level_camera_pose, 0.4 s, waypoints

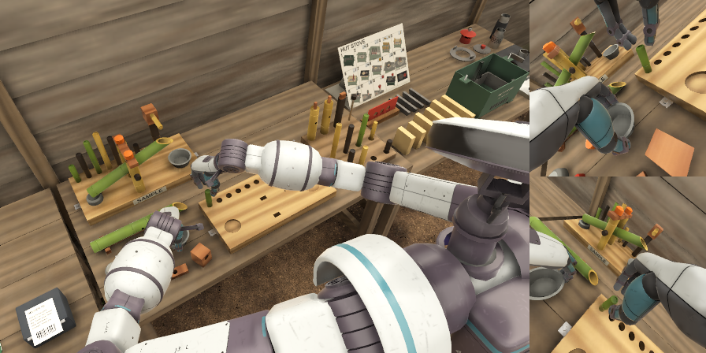R -185 1069 868, -1 100 0, -75 -1 66, 36, tips 21 30 153, 30 86 155, 6 86 155. L -284 1156 731, 1 100 1, 31 1 -95, 75, tips 21 -11 153, 30 -106 154, 6 -106 154. Base. Camera 1985, 1 76 65, 100 -1 0
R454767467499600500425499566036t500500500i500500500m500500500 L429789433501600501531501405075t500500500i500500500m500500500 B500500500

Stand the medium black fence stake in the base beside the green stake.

R481762476500600500422500563036 L452775440501600501531501405060t501474497i500518499m500510498
